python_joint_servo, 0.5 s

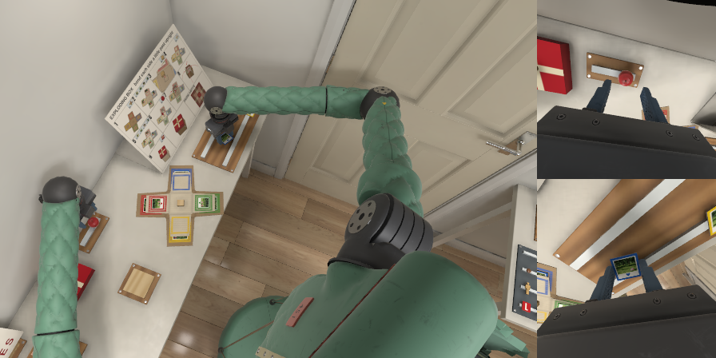R joints 16 63 -35 103 65 -89 43, 604 -527 852, -15 0 -99, -28 -96 4, 43. L joints 50 15 -62 82 49 -96 62, 807 -40 890, 0 0 -100, 14 -99 0, 52. Torso joints 849. Base. Camera 270 60 2076, 9 -39 -92, -87 -48 12
right.servo_j([0.288, 1.107, -0.603, 1.799, 1.132, -1.549, 0.753])
right.gripper.move(0.043)
left.servo_j([0.866, 0.268, -1.082, 1.438, 0.854, -1.684, 1.089])
left.gripper.move(0.052)
torso.move(0.849)
base.move(0.000, 0.000, 0.000)

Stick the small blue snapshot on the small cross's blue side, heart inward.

right.servo_j([0.329, 0.947, -0.591, 1.901, 1.021, -1.625, 1.271])
right.gripper.move(0.040)
left.servo_j([0.866, 0.267, -1.082, 1.436, 0.854, -1.684, 1.088])
